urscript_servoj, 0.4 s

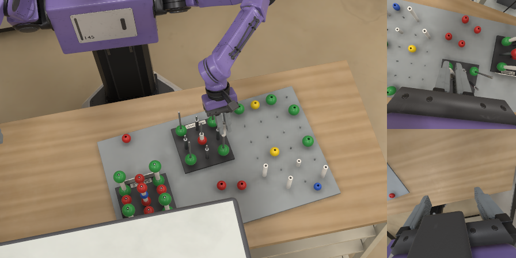R joints 155 -3 -23 77 42 -98 8, 528 -364 1089, 0 0 -100, 0 -100 0, 94. L joints 142 64 51 108 67 90 23, 545 333 1005, 42 8 -91, 17 -98 0, 13. Torso joints 649. Base. Camera 1349 203 2542, -47 2 -88, 12 99 -4
servoj([2.7138, -0.0515, -0.4062, 1.3391, 0.7337, -1.7126, 0.1374]) # right
rq_move(0) # right
servoj([2.4722, 1.1210, 0.8892, 1.8906, 1.1609, 1.5719, 0.3931]) # left
rq_move(220) # left
set_torso([0.649])
set_base([0.000, 0.000, 0.0000])

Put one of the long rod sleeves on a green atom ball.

servoj([2.3498, 1.1654, 0.8391, 1.9638, 1.0793, 1.4090, 0.5335]) # left
rq_move(237) # left
set_base([0.000, 0.000, -0.0003])
